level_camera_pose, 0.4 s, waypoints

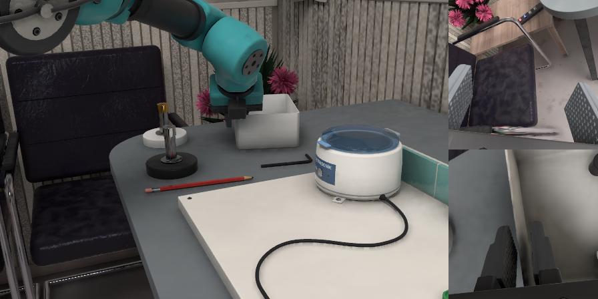R 13 254 916, -1 77 64, 100 0 2, 18. L -464 156 878, 74 45 51, 15 63 -77, 94. Camera 309, -1 33 94, 100 4 0
R503564479499577564600500502018 L384539470574545551515563423094

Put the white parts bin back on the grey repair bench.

R502549478499577564600500502070
